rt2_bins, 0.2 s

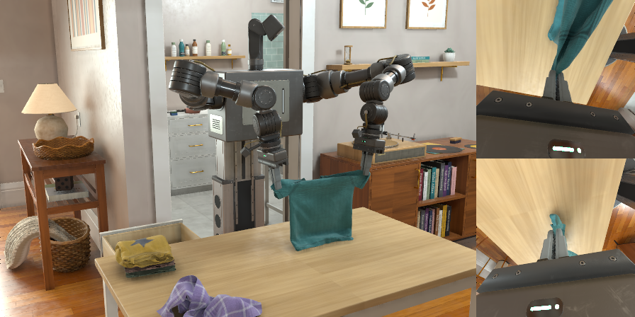R 503 -181 1027, 2 17 -99, -100 0 -2, 3. L 502 186 1026, 2 -17 -99, -100 0 -2, 3. Base. Camera 1830 -1005 1445, -87 45 -21, 46 89 -1

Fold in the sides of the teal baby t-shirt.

0 112 128 114 128 126 128 254 112 128 114 128 127 128 254 128 128 128
